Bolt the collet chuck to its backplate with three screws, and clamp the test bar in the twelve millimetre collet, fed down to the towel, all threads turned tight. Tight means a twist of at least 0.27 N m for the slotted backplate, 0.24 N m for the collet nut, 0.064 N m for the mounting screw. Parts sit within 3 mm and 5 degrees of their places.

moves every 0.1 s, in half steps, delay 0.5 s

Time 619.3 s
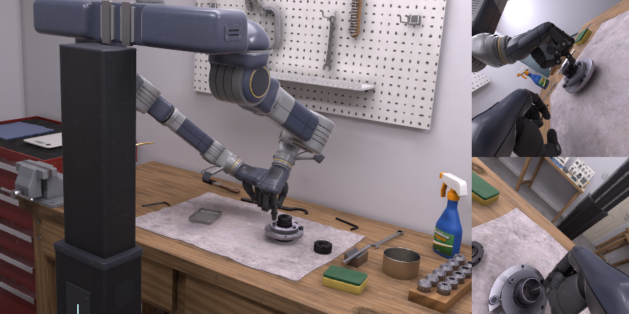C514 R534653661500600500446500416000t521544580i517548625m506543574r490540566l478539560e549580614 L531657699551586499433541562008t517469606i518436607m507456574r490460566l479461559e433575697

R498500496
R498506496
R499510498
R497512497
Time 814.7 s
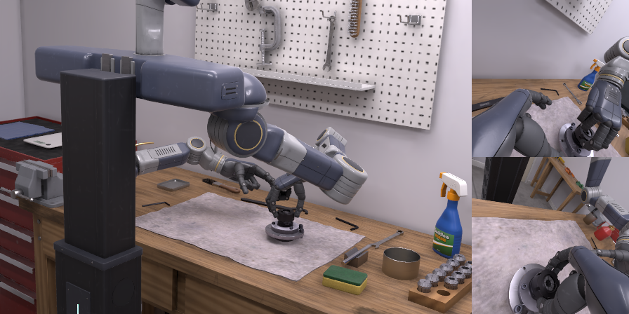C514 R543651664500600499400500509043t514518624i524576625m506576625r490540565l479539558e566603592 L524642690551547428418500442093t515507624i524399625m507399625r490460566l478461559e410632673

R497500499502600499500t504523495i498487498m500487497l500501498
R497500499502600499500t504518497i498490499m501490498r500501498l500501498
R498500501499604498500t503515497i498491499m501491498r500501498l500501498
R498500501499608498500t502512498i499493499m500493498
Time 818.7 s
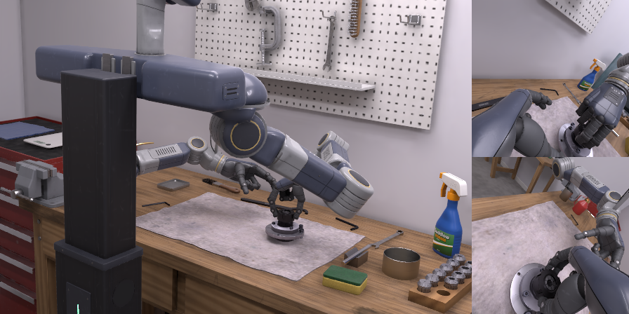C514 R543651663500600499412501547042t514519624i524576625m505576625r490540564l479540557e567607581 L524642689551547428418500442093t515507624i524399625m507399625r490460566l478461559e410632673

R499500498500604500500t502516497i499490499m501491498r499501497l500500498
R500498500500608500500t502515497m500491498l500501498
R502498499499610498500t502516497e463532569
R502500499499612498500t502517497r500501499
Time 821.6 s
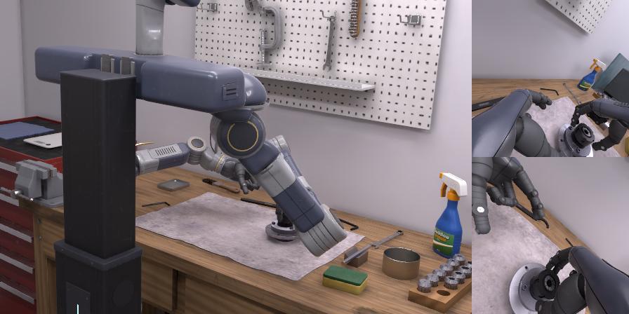C514 R542651663500600499546501589053t515513625i524581626m506581626r490540566l479539560e553627572 L524642690551547428418500442093t515507624i524399625m507399625r490460566l478461559e410632673

R497498499501396502500
R497498499501390502500
R498498501501386502500
R498496501501386502500t500501500i500499500m500499500e499448608
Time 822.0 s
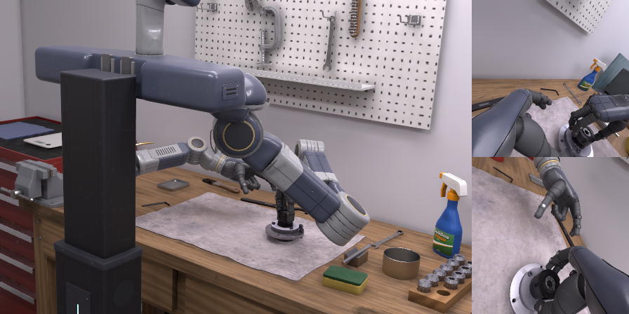C514 R542651664501600499468501595053t515513625i524581626m506581626r490540566l479539560e562617565 L524642690551547428418500442093t515507624i524399625m507399625r490460566l478461559e410632673

R497498499500386500500t500505500i500495500m500495500
R499498498502388499500
R497498499500448500500t500505500i500495500m500495500e484474552
R499500498499540498500t500507499i500496499m500496499
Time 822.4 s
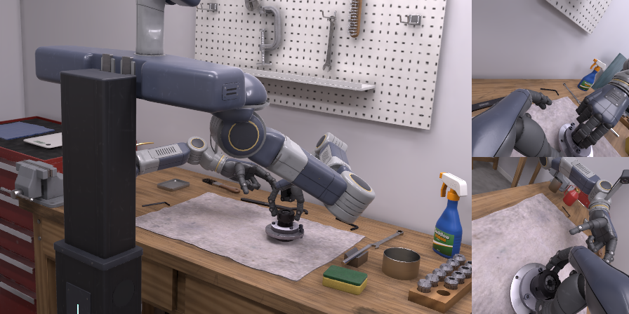C514 R543651664500600500405500531053t515513625i524581626m506581626r490540566l479539560e567606583 L524642690551547428418500442093t515507624i524399625m507399625r490460566l478461559e410632673

R500502496499596498500t501524495i499489498m500490497r500501498l500500498
R501500493500612500500t504538488i498481495m500484494r500500497l501500497e517546394
R500500496500616500500t506540486i498479495m500483494r500500497
R498500496500616500500t508540487i497477495m500481494r500500497l501501497
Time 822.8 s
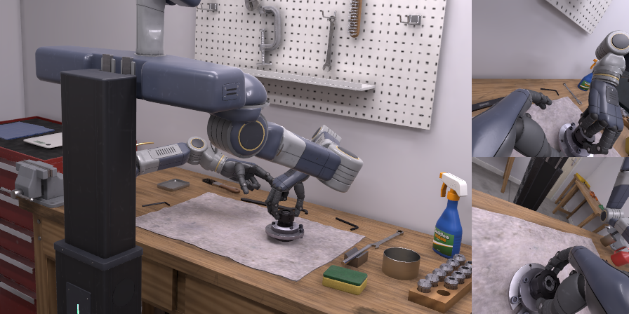C514 R542651664499600500407500463046t515515625i524577626m506577626r490540566l479539560e565599600 L524642690551547428418500442093t515507624i524399625m507399625r490460566l478461559e410632673

R497500497502612499500t508537488i497479495m499482495r500500497e490536411
R497500497502604499500t508533490i497482496m499485496r500500497l500500498
R497500497500598500500t507525494i498486498m500490498r500500497l500500498
R496500500500596500500t506518496i498489498m501493498l500500498
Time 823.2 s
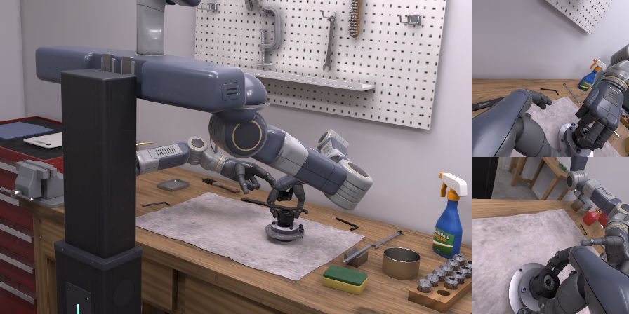C514 R543651664500600499409501541041t512519624i525576625m506574625r490540563l479539557e568607581 L525642690551547428418500442093t515507624i524399625m507399625r490460566l478461559e410632673

R496500500500596500500t505513498i499492499m501496499r500501497l500501498
R494500500502600499500t504510499i499493499m500497500l500501498
R494500500501606497500t504512499i499492499
R496500500500612500500t504519497i499489498m500494499r499501499l500501499
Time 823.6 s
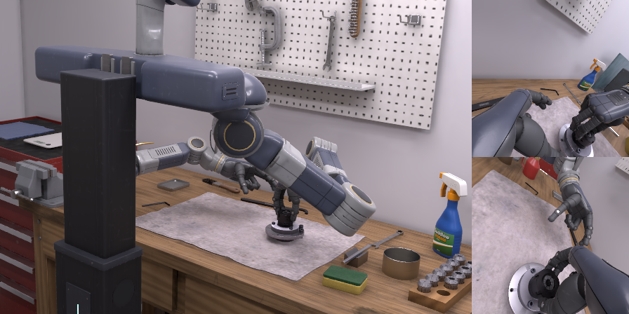C514 R543651664500600499466501594041t514518624i524576626m505574625r490540560l479540554e565614565 L524642690551547428418500442093t515507624i524399625m507399625r490460566l478461559e410632673

R496500502500616500500t504523495i498488498m500492498e460526592
R496500502499616498500t502510498i499495499m500496499
R496500502501614497500t500499500i500501500m500501500r501499500l500499500e459500607
R496498502501582497500t500498500i500502500m500502500
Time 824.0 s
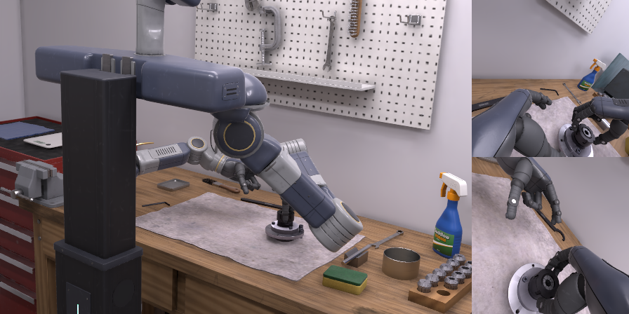C514 R543651663500600499530501595043t515517624i524576626m506574625r490541557l479541552e559621565 L525642690551547428418500442093t515507624i524399625m507399625r490460566l478461559e410632673

R496498502499534498500t501497500i500504500m500504500
R499498498499508498500t501496500i500504500m500504500
Rm500505500r500499502l501499503
R500498496502498499500t500499500r499501505
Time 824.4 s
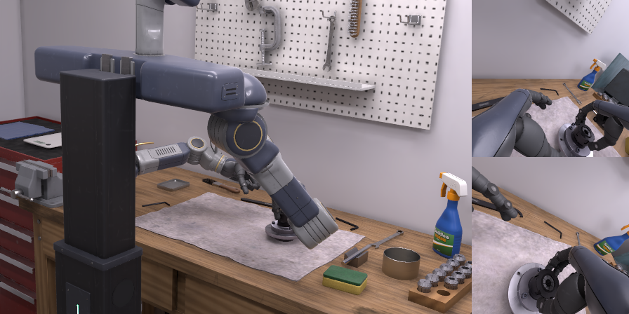C514 R543652663499600499592501539043t514516624i524576625m506573625r490542556l478542551e550628583 L524642690551547428418500442093t515507624i524399625m507399625r490460566l478461559e410632673

R499498498501466502500t500501500m501502500r499500505l501498504
R499498498501420502500l500499505e531502427
R500498496502392499500r500500502
R500498496502386499500r500500502e538488398
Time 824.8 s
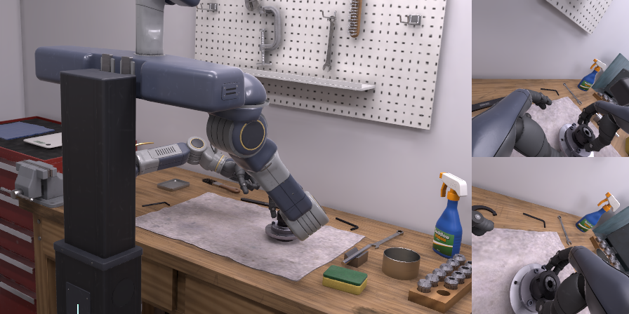C514 R543651664500600500599500514052t515512624i524580626m506578625r491540557l478541551e546627593 L524642690551547428418500442093t515507624i524399625m507399625r490460566l478461559e410632673

R498498496501386502500r500500502l500500502
R499498498501388502500r500500502
R500498500503394501500r500500502e546452453
R500498500503402501500
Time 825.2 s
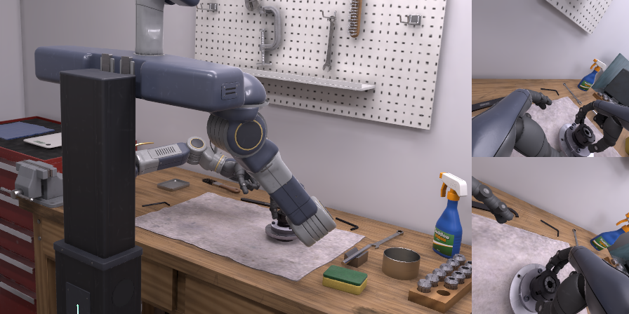C514 R543651664499600500585501552053t515512624i524581626m506581625r490540562l479539557e549627585 L524642690551547428418500442093t515507624i524399625m507399625r490460566l478461559e410632673

R499496498503404501500r500500501
R499496498501404502500
R500496500501404502500
R498498501501398502500
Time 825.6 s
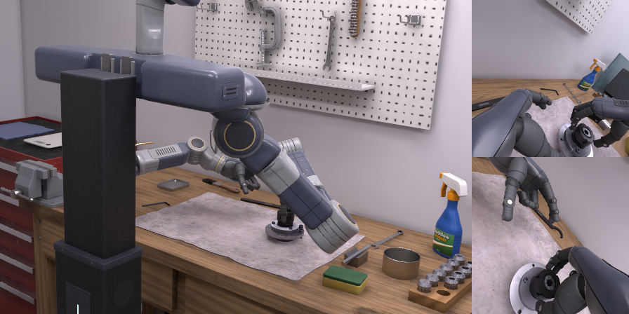C514 R542651663500600499517501599053t515512624i524581626m507581625r490540565l478539559e558623566 L524642690551547428418500442093t515507624i524399625m507399625r490460566l478461559e410632673

R498498501501392502500
R498498501501388502500
R497498499500386500500t500503500i500497500m500498500e494450613
R497498499500386500500t500505500i500495500m500495500
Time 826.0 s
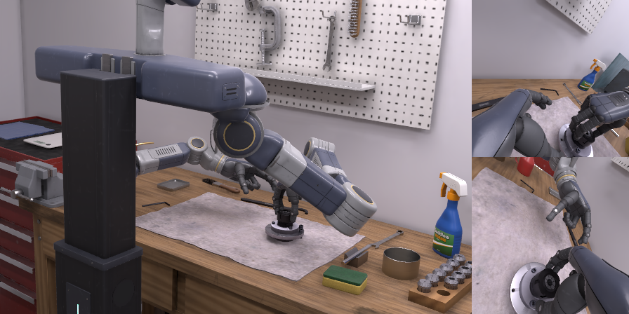C514 R543651663500600499446501584053t515512624i524581626m507581625r490540566l478539560e566612566 L524642690551547428418500442093t515507624i524399625m507399625r490460566l478461559e410632673

R497496499500392500500t500505500i500495500
R497498499500464500500t500504500i500495500m500495500e488482535
R499500498499556498500t500504500i500498500m500498500
R502502495501602497500t501521496i499491498m499492498r500500498l501501498e525540403
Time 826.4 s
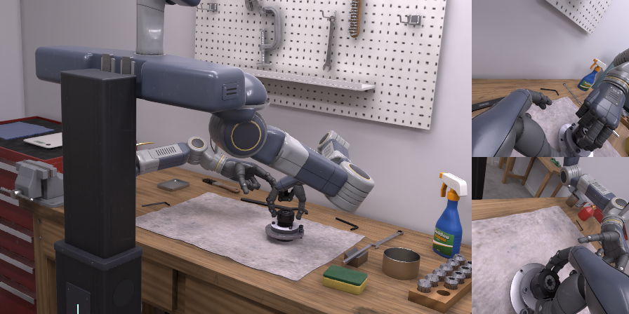C514 R543651663499600499402500517053t515513624i524581626m507581625r490540566l478539560e568605584 L525642690551547428418500442093t515507624i524399625m507399625r490460566l478461559e410632673

R502502495502614499500t504536489i498483496m499486495r500500497
R500500496500616500500t506540486i497480495m499482494r500500497l501500497e506544392
R499500498500616500500t507539487i497478495m500480494r500500497l501500497
R497500499502608499500t507536488r500500497
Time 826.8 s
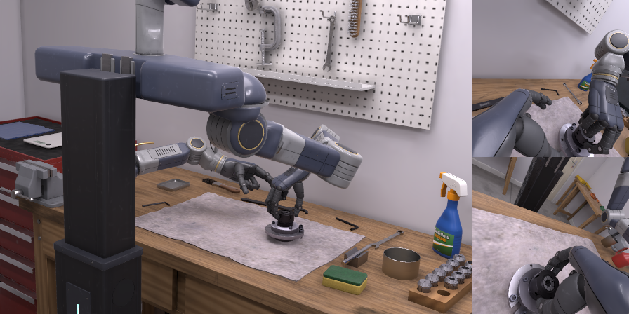C514 R542651664500600499401500483045t514516625i524577626m507576625r490540566l478539560e566599597 L524642690551547428418500442093t515507624i524399625m507399625r490460566l478461559e410632673

R499500498502600499500t506533490i498481496m500482495r500500497l500500498e487526436
R499500498502596499500t505528492i498484497m500486496r500500497l500500498
R497500499502594499500t504522495i498487498m500490497l500500498
R497500499500594500500t504517496i498489498m500492498r500501497l500501498
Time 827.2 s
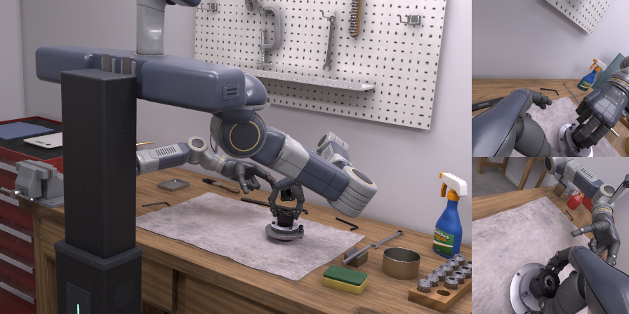C514 R543651664500600499423501564042t513519624i524576625m506576625r490540562l479539556e568608574 L524642690551547428418500442093t515507624i524399625m507399625r490460566l478461559e410632673

R497500499500600500500t503515497i499490498m500493498l500501498
R497500499499606498500
R497498499499612498500t503521496i498488498m500490498r499501499l500501499e458540573
R497498499501614497500t503524495i498487498m500489497
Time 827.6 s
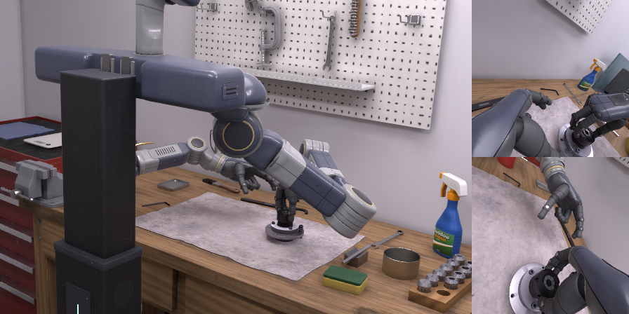C514 R543651663500600500477500597042t514518624i524576625m506575625r490540559l479540554e566612564 L524642690551547428418500442093t515507624i524399625m507399625r490460566l478461559e410632673

R500500500501616497500t501510499i499495500m500496499r500501500e460514605
R500498500499614498500t500499500i500501500m500501500r501499500l500499501
R497498499499576498500t500498500i500503500m500503500
R497498499499530498500t501498500i500504500m500504500
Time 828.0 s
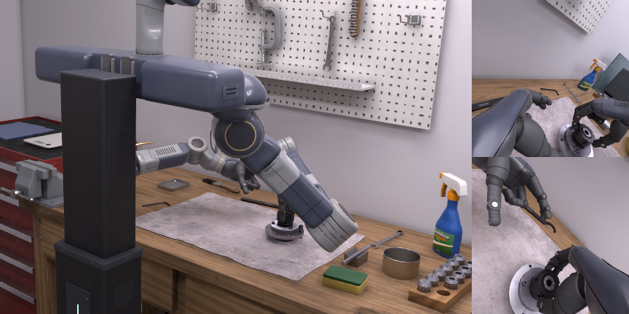C514 R543651663499600500560501580043t515517624i524576625m506575625r490541557l478541552e556624572 L524642690551547428418500442093t515507624i524399625m507399625r490460566l478461559e410631673

Rt501497500i500504500m500504500
Rm500502500
Rt500498500i500501500r500500501
Rr500499502l500500503
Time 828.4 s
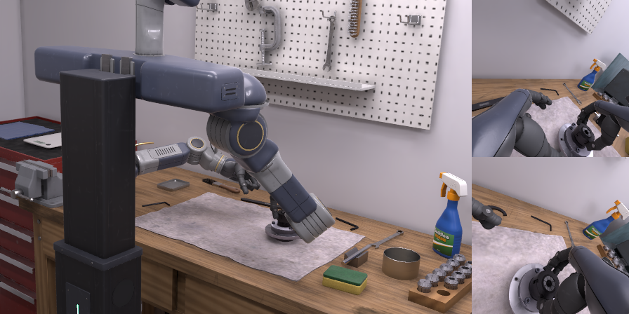C514 R542651664499600501599501517047t514515624i524577625m506577625r491541557l478540552e547627591 L524642690551547428418500442093t515507624i524399625m507399625r490460566l478461559e410632673

R499496498t501500500m500501500r499500505l501499503
R499488498t500501500r499500504
R500476496501498497500r500500503l501498503e513486506
R505466491500490496500r500501504e531472502
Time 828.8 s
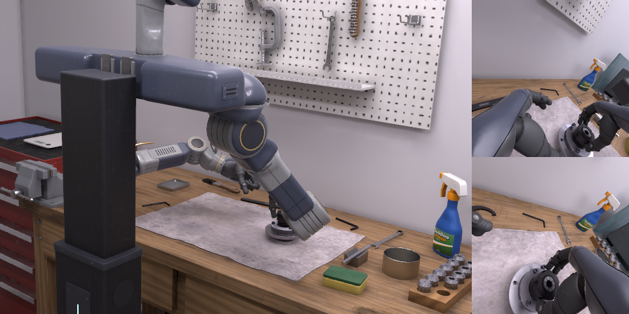C514 R543651663500600500599500514053t515512624i524581625m506580625r491541557l478540552e547627592 L524642690551547428418500442093t515507624i524399625m507399625r490460566l478461559e410632673

R508468488498486496500l500500502e547458498
R505482491r500500502l500500501e548450502
R501494497500498500500r500500502l500500501e546444507
Rl500500501e543440511
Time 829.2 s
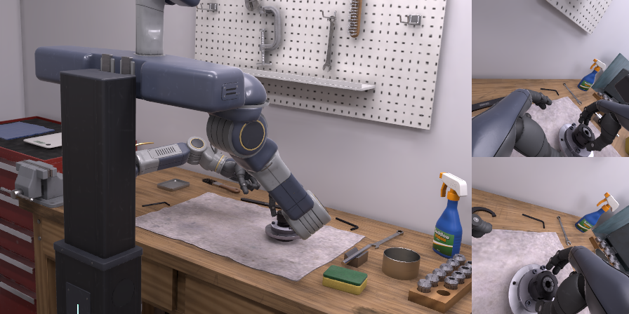C514 R543650663500600500599500515053t515512624i524581625m506581625r490540561l479539555e547626593 L524642690551547428418500442093t515507624i524399625m507399625r490460566l478461559e410632673

Rr500500501e539436512
Rl500501501e535434512
Re531430513
Re526428515
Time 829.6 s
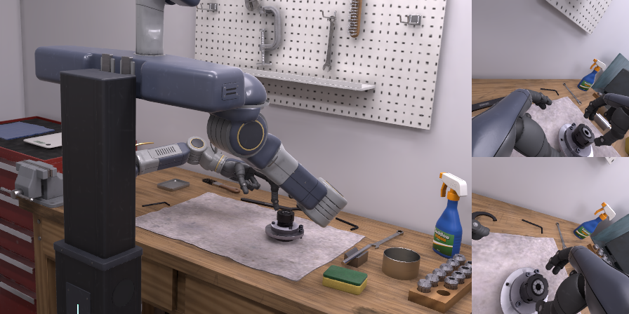C514 R544645662502600500598498521053t515513624i524581625m506581625r490540565l479538558e555618593 L524642690551547428418500442093t515507624i524399625m507399625r490460566l478461559e410632673

Re520424518
Rt500501500i500499500e516424517
R506494487498486496500t500505500i500495500m500495500e520432496
R518486471496464491500e528444463
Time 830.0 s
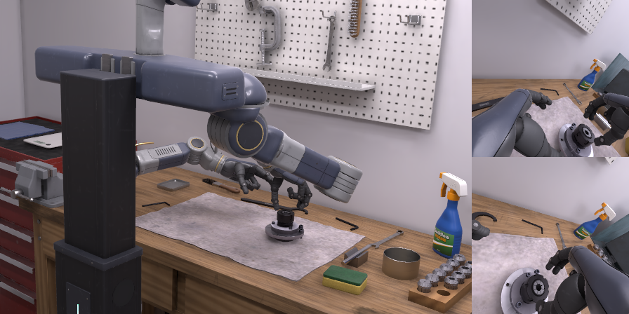C514 R544645662502600500598498521053t515513624i524581625m506581625r490540566l478539559e564604596 L524642690551547428418500442093t515507624i524399625m507399625r490460566l478461559e410632673

R529482460497446486500t500505500i500495500m500495500e533450433
R533486454497438482500t500504500i500495500m500496500e536448412
R534492452497436482500t500504500m500496500e528450400
R534492452495436483500t500504500m500498500e521444388
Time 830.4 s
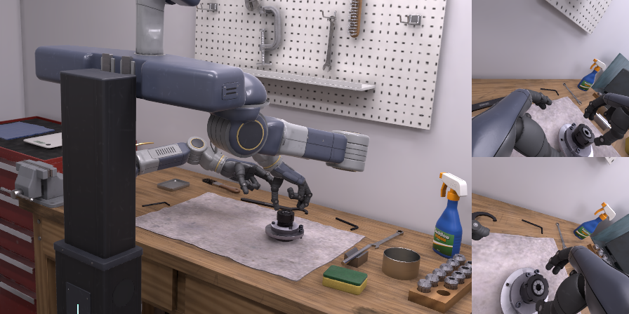C514 R544645662503600500597497523052t515513624i524580626m506581625r490540566l478539559e569588599 L524642690551547428418500442093t515507624i524399625m507399625r490460566l478461559e410632673

R532494452495436483500t501516496i499492498m500493498r500500498l501500498e508440387
R532498452497436482500t500506499i499497499m500497499r500500499l501500500e495440386
R531506453497436482500t500497501i500502501m500501501r500500501e486444387
R531510453495434483500i500505501l500500501e476452398
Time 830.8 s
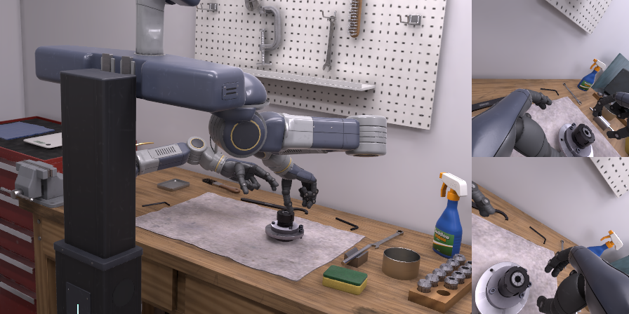C514 R551642653515599501579488560039t515519624i524573626m506574625r490540566l478539559e576575586 L524642690551547428418500442093t515507624i524399625m507399625r490460566l478461559e410632673

R533516454495434483500e471462408
R534520456498436484500t500498500e469478420
R533522454498436484500
R533522454497436482500
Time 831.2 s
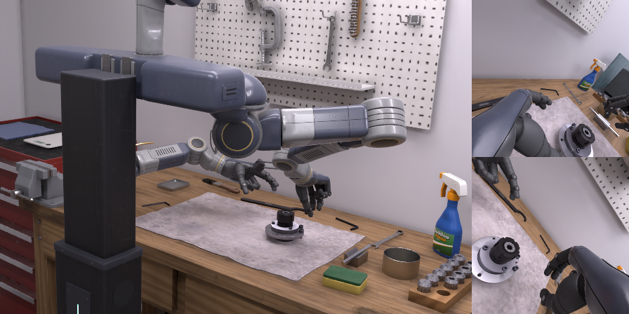C514 R559641643527596508539482590024t515529623i523568624m506569624r490540565l479539559e578562561 L524642690551547428418500442093t515507624i524399625m507399625r490460566l478461559e410632673

R533522454495436483500
R533522454495434483500
R532520457496438484500e490532470
R529520460496444484500
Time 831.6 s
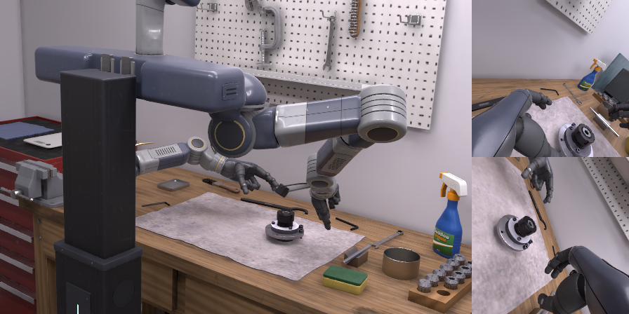C514 R568646632534592521482484597035t515522624i523572625m506572625r490540566l479539559e570554536 L524642690551547428418500442093t515507624i524399625m507399625r490460566l478461559e410632673

R522516469495456489500
R514508481497470493500
R505502491498484496500
R498500496
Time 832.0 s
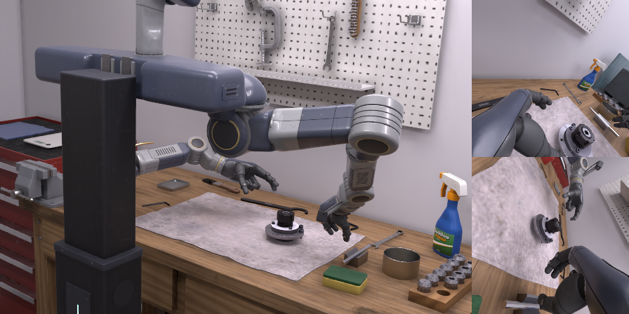C514 R575650624533588533441492580035t515522624i523572625m506572625r490540566l479539559e567557528 L524642690551547428418500442093t515507624i524399625m507399625r490460566l478461559e410632673

hold
R497498499500500500500
hold
hold
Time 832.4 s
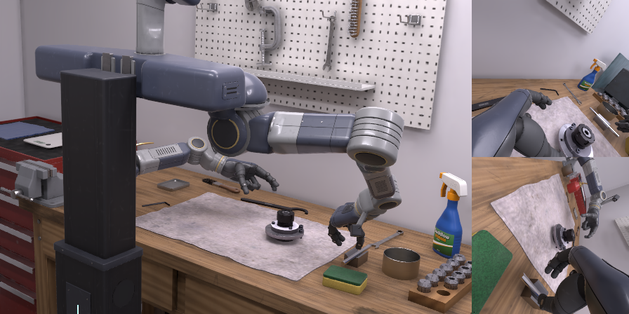C514 R580653618529586541420499559035t515522624i523572625m506572625r490540566l479539559e566562526 L525642690551547428418500442093t515507624i524399625m507399625r490460566l478461559e410631673

hold
hold
R496498502
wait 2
R497500499t500501500m500499500
R495508498499502498500t500503500i500499500
R492518497t500508499i500497500m500496499r500500498l500500499
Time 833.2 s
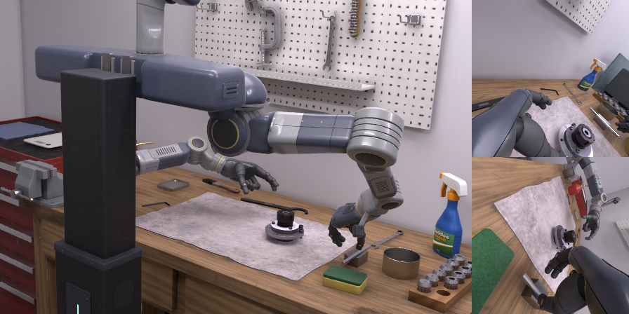C514 R580653618529587541419499559035t515522624i523572625m506572625r490540566l479539559e566563526 L525642690551547428418500442093t515507624i524399625m507399625r490460566l478461559e410631673

R492530497499504498500t500502500i500499500m500499500r500500499l500500501
R492538497t500506499i500497500m500496499r500500499l500500499
R495534498500502500500t500497500i500499500m501500500r500500501l500500501
R497526497
